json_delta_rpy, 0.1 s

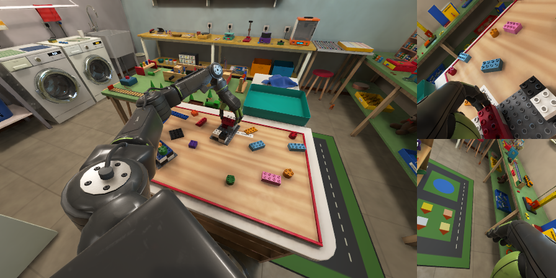R 357 -466 254, 0 0 -100, 100 0 0, 96, tips 15 -12 123, 21 106 124, 4 106 125, -13 107 122, -28 104 102. L 539 369 70, 0 1 -100, -22 97 1, 57, tips 15 -11 125, 23 -83 125, 6 -83 125, -10 -42 56, -22 -42 51. Base. Head 44 45. Camera 79 56 486, 50 49 -71, 70 -71 0

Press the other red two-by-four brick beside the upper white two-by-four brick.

{"left": {"grip": 0.45}}
